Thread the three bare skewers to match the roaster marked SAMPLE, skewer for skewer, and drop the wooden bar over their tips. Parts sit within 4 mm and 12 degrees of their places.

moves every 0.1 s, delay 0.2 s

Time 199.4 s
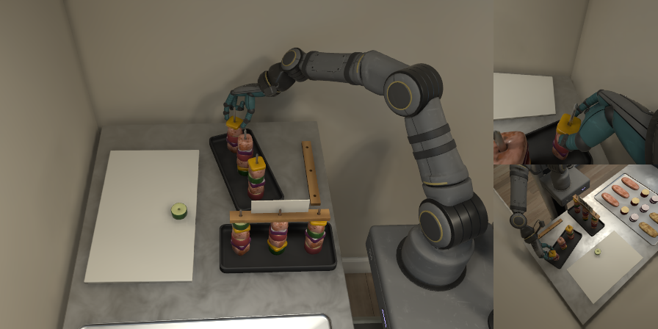C548 R495733502470587460419500559026t513513604i513564605m506537554e581667453

R479457482500503500500m500500505
R467469469500503500500
R458486459500504500500
R455505450500505500500m500500501
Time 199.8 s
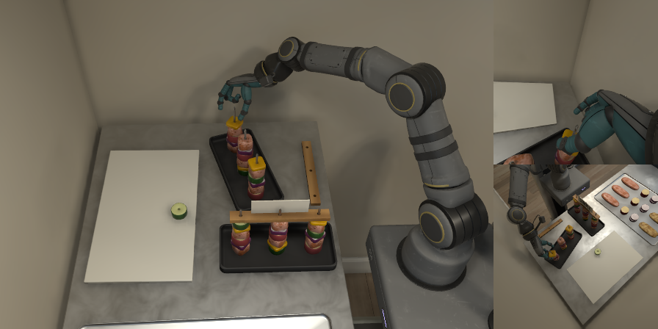C548 R491722499470587460420500561033t513508604i513570605m506537560e580664450

R457516446500506500500
R463523442500506500500
R468526440500506500500
R475529437500505500500
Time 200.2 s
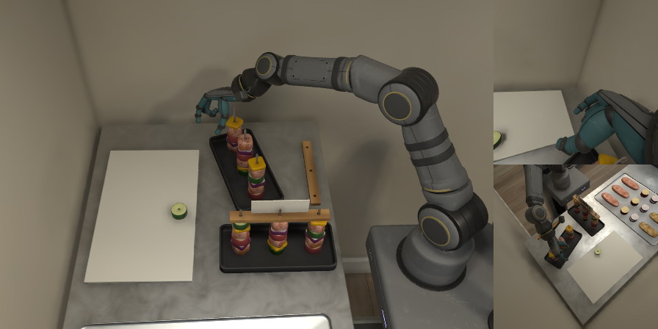C548 R478723484468587462424500565033t513508604i513570605m506537562e575662443

R480530436500505500500
R486533438500505500500
R490535443500504500500
R494535456500503500500
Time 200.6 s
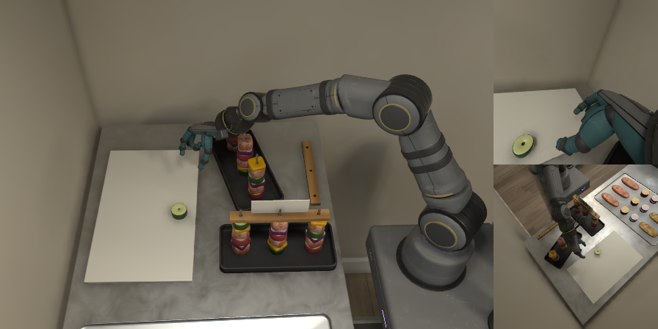C548 R469732464466587464428500569033t513508604i513570605m506537562e571660435

R497532470
R499523483
hold
hold
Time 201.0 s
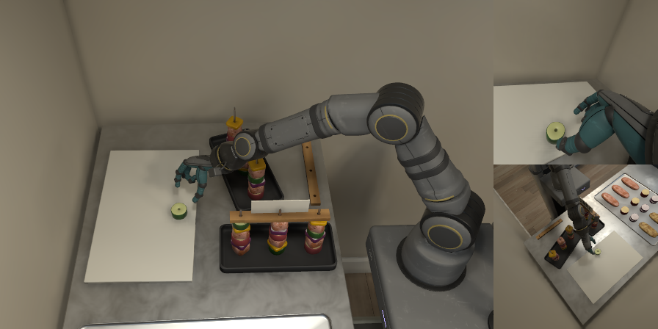C548 R467743451464587465430500572033t513508604i513570605m506537562e567660430

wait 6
R500500501
hold
hold
hold
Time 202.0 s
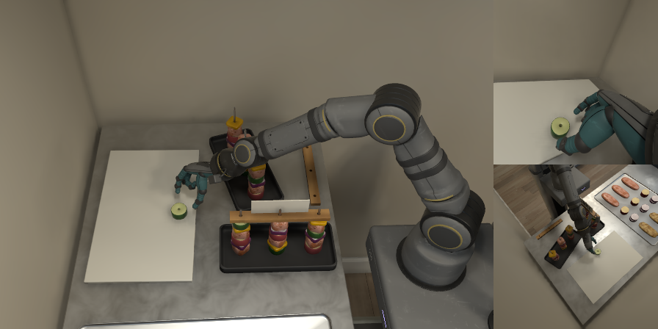C548 R467745449464587465430500572033t513508604i513570605m506537562e566661431

hold
R495505498t500501500i500499500
R489510496
R486518495
R487523495
R491523497
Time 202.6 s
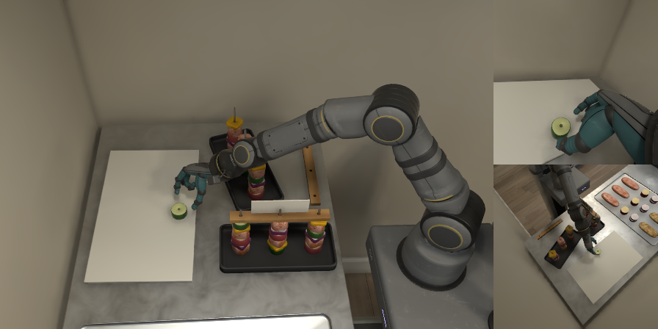C548 R466746449464587465430500572032t513508604i513570605m506537562e565662431

R495519498
R498512500
hold
hold
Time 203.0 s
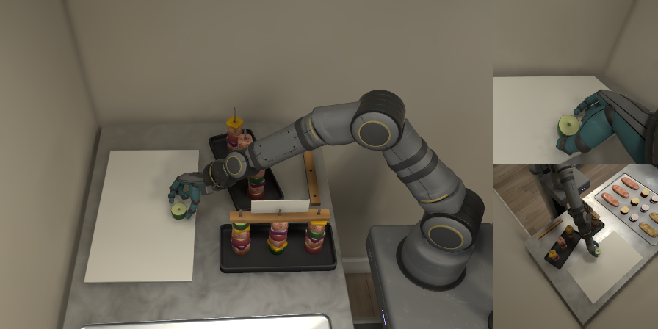C548 R463753448465587465430500572032t513509604i513569605m506537562e560667432

hold
hold
R500501500t500505500i500495500
hold
R500501500t500505500i500495500
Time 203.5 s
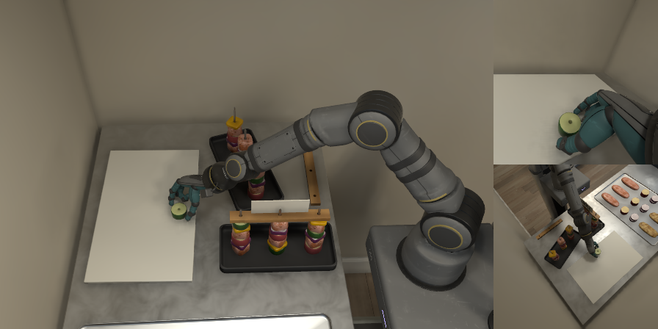C548 R463754448464587465430500572032t513509604i513569605m506537562e560667433

R500501500t500504500i500494500
Rt500504500i500495500
Rt500504500i500494500
Rt500503499i501496499
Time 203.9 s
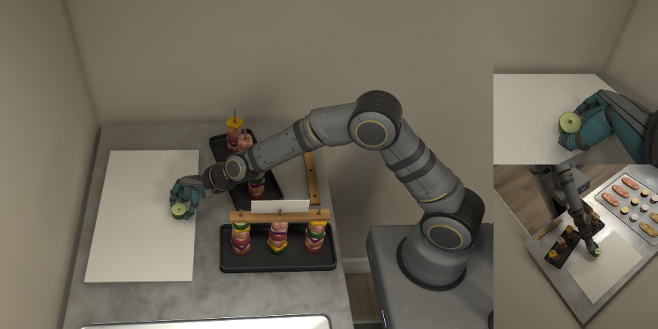C548 R463755448464587465430500572023t513514605i513562606m506537562e560668433

R500498500t500508499i501491498m500500499
R500488501t501513498i502487497m500500497
R502475503t501514497
R508462514t501515497i502486497m500500497
R516456526i501486497m500500497
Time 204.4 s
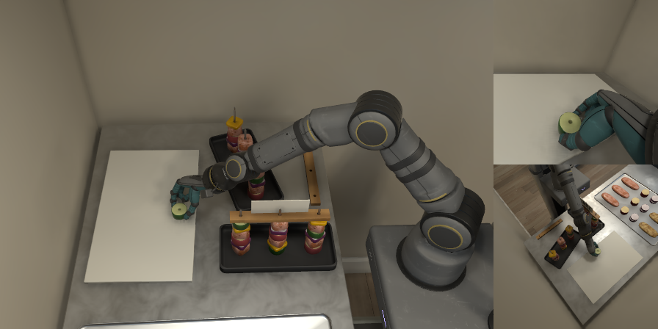C548 R463754448464587465430500572021t513515604i513560605m506537561e560667433

R523454539
R528456546m500500497
R530459550
R531461552
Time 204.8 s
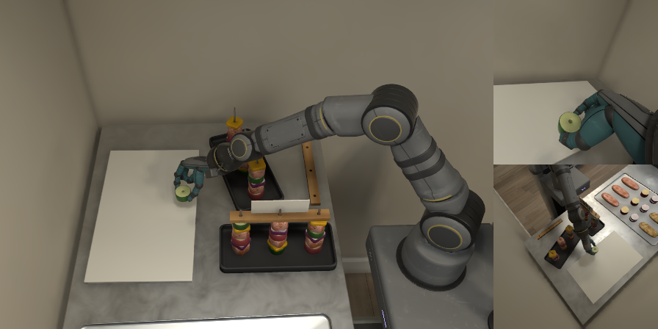C548 R467742454464587465430500572020t513516604i513560605m506537557e566662432

R532463554m500500498
R533465555500501500500
R534468556
R534469556
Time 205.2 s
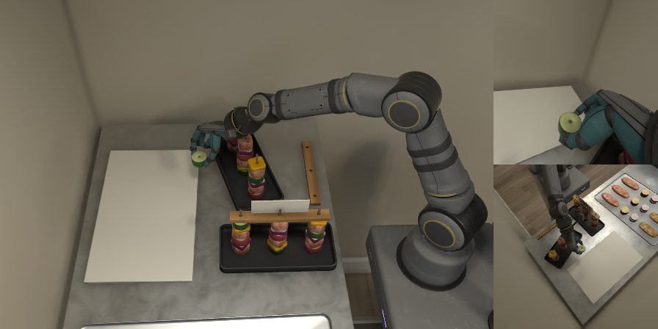C548 R476729470464587465430500572020t513516604i512560605m506537555e575658435

R533472555m500501499
R532476553
R528486546
R522494536
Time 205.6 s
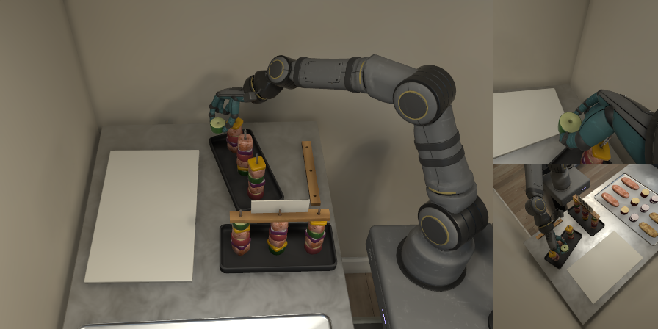C548 R487719488464587465431500572020t513516604i512560605m506537553e581657439

R514500523
hold
hold
hold
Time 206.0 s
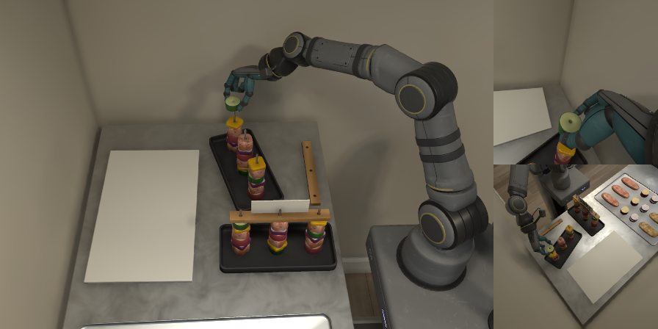C548 R494716500464587465431500572020t513516604i512560605m506538553e583658443

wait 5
R499499499
hold
hold
hold
R499500500
R499502500
R499505500
R499506500
